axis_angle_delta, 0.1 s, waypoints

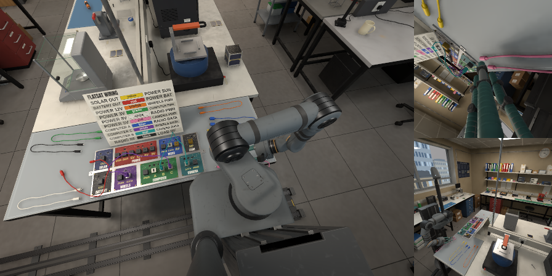R 279 -19 918, 12 84 -54, -8 -53 -84, 27. Base. Camera 3 158 1706, 46 -8 -89, -17 -98 0

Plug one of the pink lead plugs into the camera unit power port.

position: 0.1 0.0 0.0; rotation: -0.95 0.31 -0.02 0.6
base: 0.0 0.0 0.0
